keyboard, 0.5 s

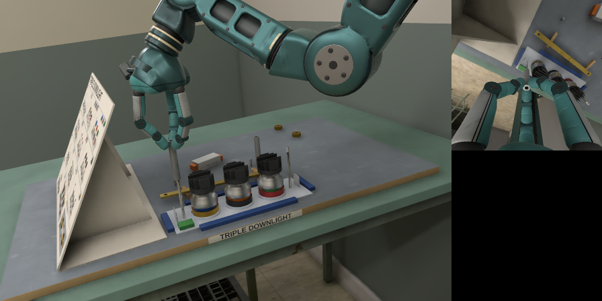R -123 221 654, -1 100 -2, 94 2 35, 7, tips 0 -11 152, 10 6 152, -11 7 152. Base. Camera 1219, -4 36 93, 99 11 0

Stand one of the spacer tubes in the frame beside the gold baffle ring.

> f33 x7 index 0 1 1 middle 0 0 -1
